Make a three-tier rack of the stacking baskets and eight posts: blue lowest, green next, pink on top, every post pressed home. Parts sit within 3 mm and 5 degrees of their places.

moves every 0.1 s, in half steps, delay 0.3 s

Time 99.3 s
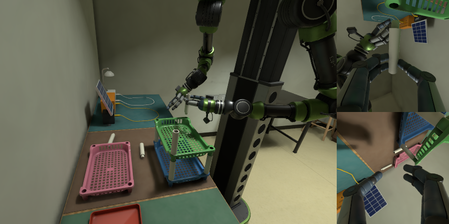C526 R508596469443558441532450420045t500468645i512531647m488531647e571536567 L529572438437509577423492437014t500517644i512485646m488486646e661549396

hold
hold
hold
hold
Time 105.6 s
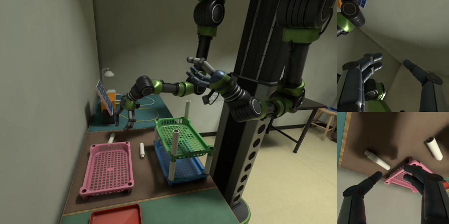C526 R446612436480591465587500451045t500468645i512531647m488531647e546569497 L520525396423471557478428434045t500531645i512469646m488470646e638559427

R461520478532460494500 L477516397457474514500
R469522481532460494500 L480524395454474511500
R472522484532460492500 L480532395453474507500
R479522486531460492500 L482542394453474502500
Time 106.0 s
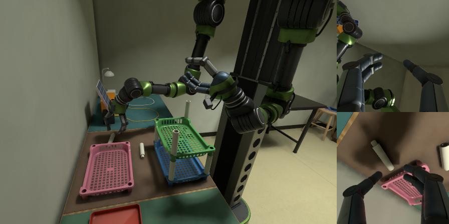C526 R438616432490597478596503472045t500468645i512531647m488531647e534567488 L516526380419474552496414450045t500531645i512469646m488470646e623565422

R484522490528460493500 L483550397455474497500
R492524493524468493500 L485560397454474492500
R495526496517476495500 L486568400455476489500
R500520500 L490576403455476484500
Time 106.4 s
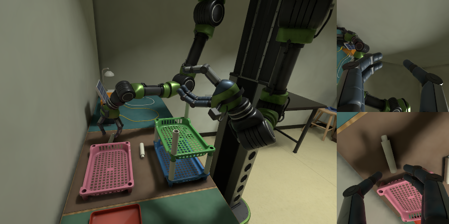C526 R434620429497600494600502494045t500468645i512531647m488531647e525564482 L512532363413483546504404473045t500531645i512469646m488469646e611568413

R501512503504494499500 L491582406456478480500
L493588411457480477500
L496594416458480475500
L498600421457482470500
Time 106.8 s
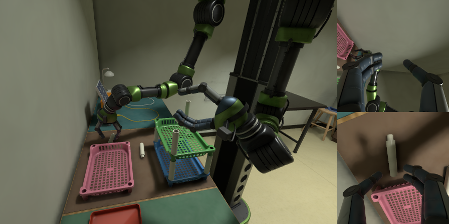C526 R433624429500600503600500507045t500468645i512531647m488531647e521562479 L510543346407499536500400498045t500531645i512469646m488469646e604569404

L501602426460484469500
L502590439466488469500
L503572455473492474500
L504546472
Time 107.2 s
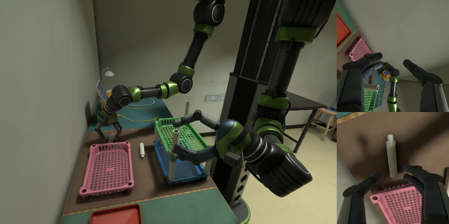C526 R433624429500600503600500507045t500468645i512531647m488531647e521562479 L509559333405519524485403519045t500531645i512469646m488469646e601568396

hold
L501508496
hold
hold
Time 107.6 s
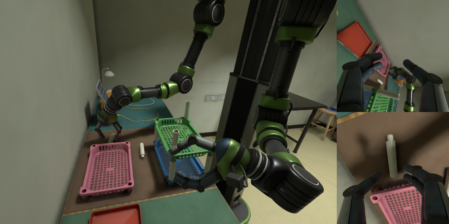C526 R433624429500600503600500507045t500468645i512531647m488531647e521562479 L509570325407534516472409531045t500531645i512469646m488469646e599568391

hold
hold
hold
R499498502 L502496505
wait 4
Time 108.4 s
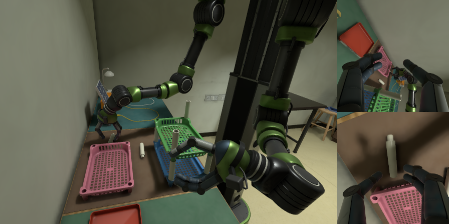C526 R433624429500600503600500507045t500468645i512531647m488531647e521562479 L509571325408535516471410532045t500531645i512469646m488469646e599568390

R501510503t500505500i500495500m500495500
R503524503
R503532503t500505500i500495500m500495500
R505534504t500505500i500495500m500495500
R503530503t500505500i500495500m500495500
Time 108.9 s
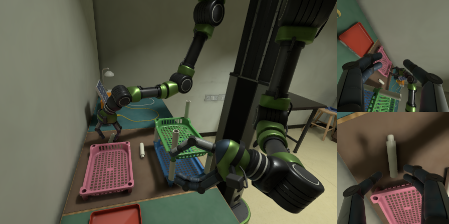C526 R433624429500600503600500507044t500469645i512530647m488530647e521562479 L509571325408535516471410532045t500531645i512469646m488469646e599568391

R503522503t500505500i500495500m500495500
R501514503t500505500i500495500m500495500
Rt500505500i500495500m500495500
Rt500505500i500495500m500495500
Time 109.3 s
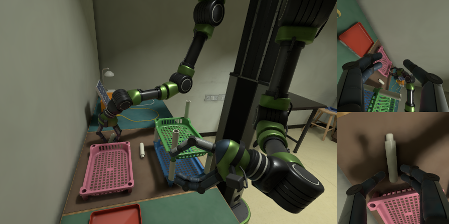C526 R433630429500600503600500507031t500475645i512524647m488524647e521562479 L509571325408535516471410532045t500531645i512469646m488469646e599568391

Rt500505500i500495500m500495500
Rt500505500i500495500m500495500
Rt500504499i500497499m500497499
Rt500513494i500490496m500489496
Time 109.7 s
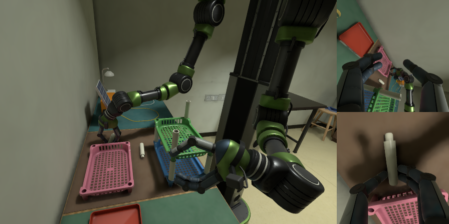C526 R433631429500600503600500507020t500481645i512518647m488518647e521562479 L509571325408535516471410532045t500531645i512469646m488469646e599568391

Rt500522488i500483492m500482492
Rt500525487i500480491m500480491
Ri500479491m500479491
R502492501
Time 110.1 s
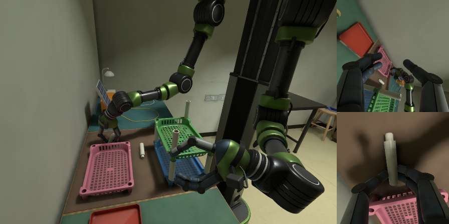C526 R433631429500600503600500507015t500484645i512516647m488516647e521562479 L509571325408535516471410532045t500531645i512469646m488469646e599568391

R502486501
R502474501499502502500
R502464501496506505500
R506450496491514514500
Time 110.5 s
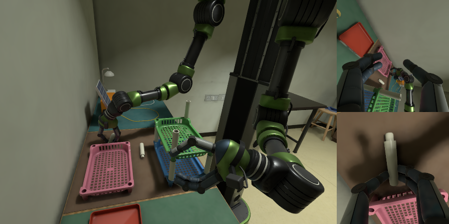C526 R433631429500600503600500507014t500485644i512516646m488516647e521562479 L509571325408535516471410532045t500531645i512469646m488469646e599568391

R512440491486522521500
R525430483480526527500
R538426477474528531500
R554422472472526532500
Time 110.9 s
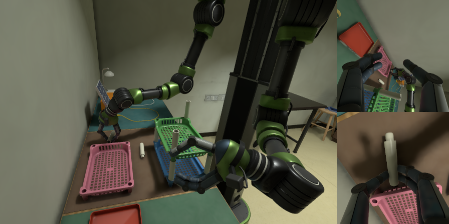C526 R434625429496600501600504503014t500485644i512516646m488516647e522563480 L509571325408535516471410532045t500531645i512469646m488469646e599568391

R569418467468522531500
R584416462466518530500
R594416457462514529500
R603418454461508527500
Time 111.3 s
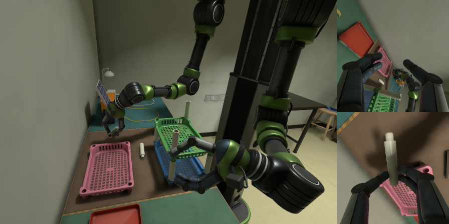C526 R439614425479597489597519487014t500485644i512516646m488516647e532566484 L509571325408535516471410532045t500531645i512469646m488469646e599568391

R608420451460504524500
R613422451461500520500t500522489m500478490
R615426451462496518500
R617430452461492514500
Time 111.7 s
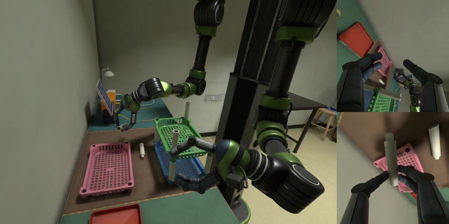C526 R453601417463589473592530475014t500485644i512516646m488516647e544568493 L509571325408535516471410532045t500531645i512469646m488469646e599568391

R617434452462490512500
R618436453461488509500
R619438451461486508500
R621440451460484505500
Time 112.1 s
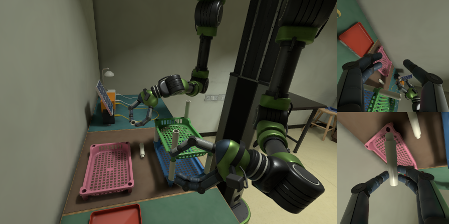C526 R471589409455577455589534470014t500485644i512516646m488516646e551569503 L509571325408535516471410532045t500531645i512469646m488469646e599568390

R621444451460484505500
R623448452459482502500
R624450450460480501500
R625454451458480498500
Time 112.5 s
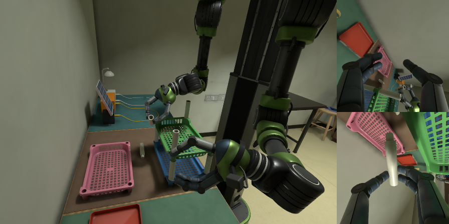C526 R490579401456564437590531469014t500485644i512516646m488516646e553568511 L509571325408535516471410532045t500531645i512469646m488469646e599568390

R625456451457480495500
R627464452456480493500
R629470452456478493500
R627480453455480490500
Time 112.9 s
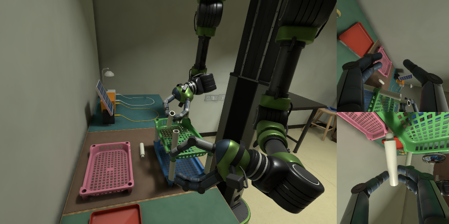C526 R509571393463548420593525471014t500485644i512516646m488516646e551567516 L509571325408535516471410532045t500531645i512469646m488469646e599568390

R623490457453480490500
R614508464453484488500
R601526472454486486500
R574542484462490487500
